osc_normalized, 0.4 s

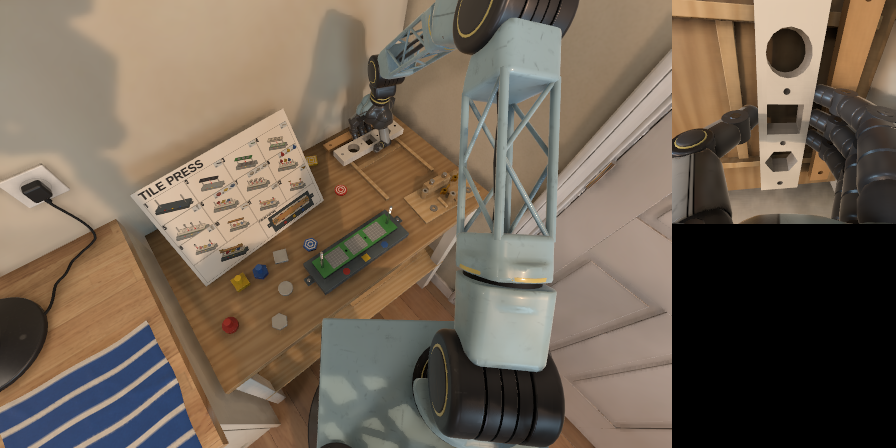R 840 108 837, 10 7 -99, 79 61 12, 54, tips 0 -40 176, 30 38 178, 0 38 178, -30 38 178. Base. Head 1 59. Camera 8 205 1646, 52 1 -85, 2 -100 0

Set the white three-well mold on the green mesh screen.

[-0.139, 0.017, 0.126, 0.000, 0.000, 0.000, 0.51, 0.000, 0.049, -0.015, 0.000, -0.035, -0.008, 0.000, -0.036, -0.008, 0.000, -0.036, -0.008, 0.000, 0.000, 0.000, 0.000, 0.000]
